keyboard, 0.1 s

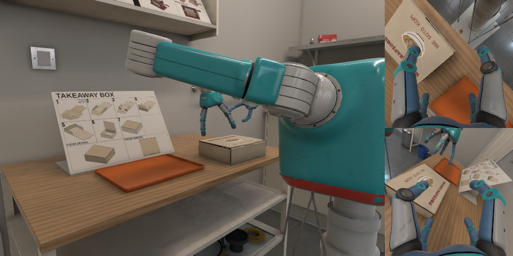R 217 94 1143, -68 35 -65, -64 17 75, 99, tips 0 -56 123, 57 0 123, 0 56 123, -57 0 123. L 88 128 871, 26 96 12, 66 -8 -75, 126, tips 0 72 123, 72 0 123, 0 -72 123, -72 0 123. Base. Camera 275, 0 16 99, 100 0 0

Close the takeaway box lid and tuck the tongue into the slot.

-
